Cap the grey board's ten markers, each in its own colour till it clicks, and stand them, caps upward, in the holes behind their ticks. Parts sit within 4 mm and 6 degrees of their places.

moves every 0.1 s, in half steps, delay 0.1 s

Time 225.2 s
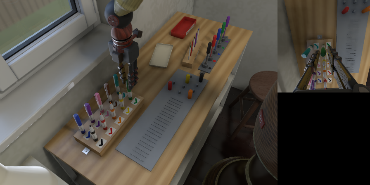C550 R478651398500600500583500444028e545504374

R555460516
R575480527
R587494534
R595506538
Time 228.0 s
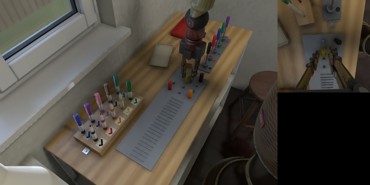C550 R542677426500600500583500444028e566508403

hold
hold
R501496497500500500472
hold
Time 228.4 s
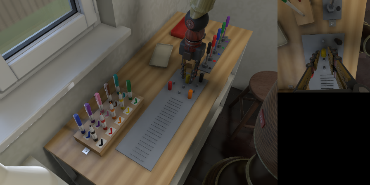C550 R542678426500600500583500444028e566509403

hold
hold
hold
hold
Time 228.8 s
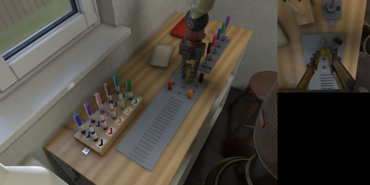C550 R542678426500600500583500444018e566509403

hold
hold
hold
hold
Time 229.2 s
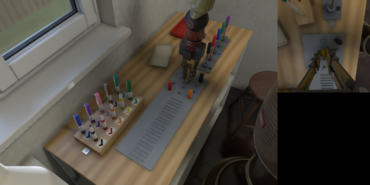C550 R542678426500600500583500444016e566509403

hold
hold
hold
hold
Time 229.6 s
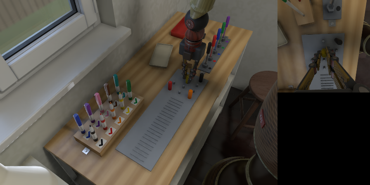C550 R542678426500600500583500444016e566509403

hold
hold
R501468497
R498440494
R483428486
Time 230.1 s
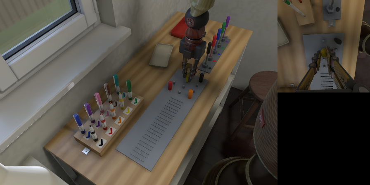C550 R541673426500600500583500444016e567507402

R464430472
R443434464
R431440456
R423444453
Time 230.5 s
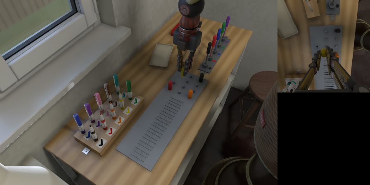C550 R532659419500600500583500444016e567496393

R420448450
R416454447
R413458446
R412464447
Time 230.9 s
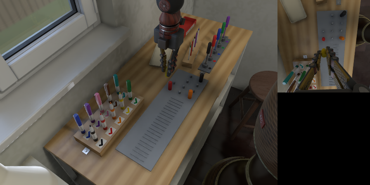C550 R512648407500600500583500444016e562490379

R411468449
R411472449
R407474451
R406482454
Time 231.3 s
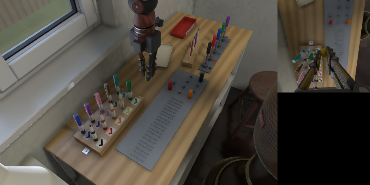C550 R494642397501600500583500444016e556491373

R407486457
R414494463
R426498469
R458498483
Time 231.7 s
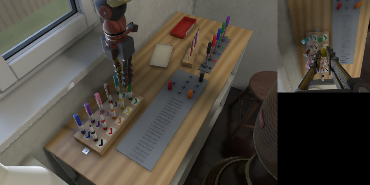C550 R474641388501600500583499444016e547497367

R488496497
hold
hold
hold
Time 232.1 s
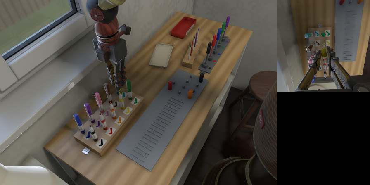C550 R470641386500600500583500444016e545500365

hold
R501500502
R502500504
hold
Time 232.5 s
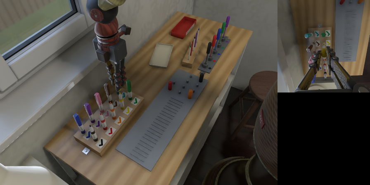C550 R470641386500600500583500444016e545500366

hold
hold
R504520500
R504544500
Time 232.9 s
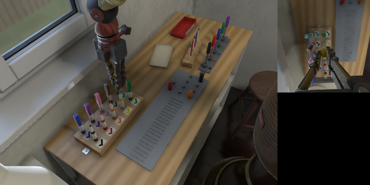C550 R470643387500600500583500444016e544501366

R504554500
R503546501
R503532501
R503520501
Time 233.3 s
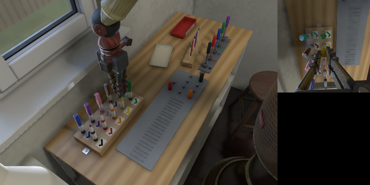C550 R470653387500600500583500444016e541507367

R503510501
hold
R504500500
R504494498
